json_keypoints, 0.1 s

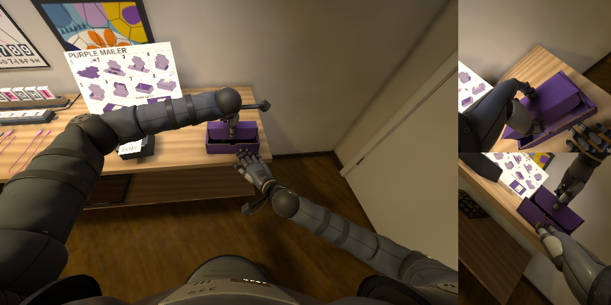R 458 -70 778, 38 16 -91, 84 35 41, 29, tips 55 104 74, 27 143 96, 5 153 102, -18 145 98, -40 123 85. L 602 -10 904, 3 0 -100, -100 -1 -3, 56, tips 14 -11 124, 23 -81 126, 6 -82 125, -10 -40 63, -21 -39 57. Base. Head 0 52. Camera 124 0 1359, 62 0 -79, 0 -100 0
{"right": {"points": [412.5, -89.8, 887.1, 437.0, -78.9, 767.5, 478.5, -61.7, 787.8], "thumb": [55.5, 104.0, 74.2], "index": [27.1, 143.1, 96.4], "middle": [4.6, 153.4, 102.4], "ring": [-17.7, 144.5, 97.7], "little": [-39.6, 123.0, 85.3]}, "left": {"points": [597.9, -9.8, 1023.7, 563.6, -10.7, 902.6, 639.7, -10.1, 905.0], "thumb": [14.4, -10.6, 124.5], "index": [22.9, -81.3, 125.6], "middle": [6.3, -82.3, 124.8], "ring": [-9.7, -40.4, 63.3], "little": [-21.3, -39.3, 57.2]}, "base": [0.0, 0.0, 0.000], "head": [0.001, 0.908]}

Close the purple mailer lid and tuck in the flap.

{"right": {"points": [413.2, -89.9, 886.8, 437.5, -78.9, 767.3, 479.1, -61.8, 787.5], "thumb": [55.5, 103.9, 74.2], "middle": [4.6, 153.3, 102.5], "little": [-39.5, 122.5, 84.7]}, "left": {"points": [595.5, -8.9, 1014.3, 570.8, -9.9, 893.0, 631.2, -9.1, 895.8], "thumb": [15.4, -17.0, 124.4], "index": [23.5, -78.9, 125.6], "middle": [6.3, -79.1, 124.8], "ring": [-9.8, -40.7, 63.5], "little": [-21.0, -39.3, 57.1]}, "base": [-0.1, 0.0, 0.000], "head": [-0.001, 0.908]}
